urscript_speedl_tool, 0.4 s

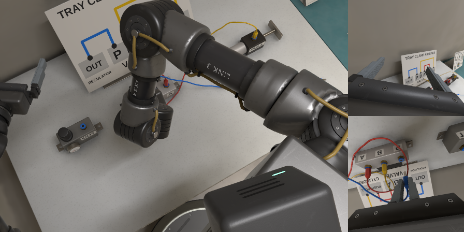R -121 989 417, -37 68 63, -87 -1 -49, 13. L -352 723 376, 6 27 96, 100 1 -7, 110. Camera 1119, 0 94 33, 100 0 0

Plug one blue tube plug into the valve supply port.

speedl(in_tool([0.029, -0.001, 0.027, 0.00, -0.01, -0.03]), a=5) # right
rq_move(254) # right
speedl(in_tool([0.000, 0.000, 0.000, 0.00, 0.00, 0.00]), a=5) # left
rq_move(0) # left
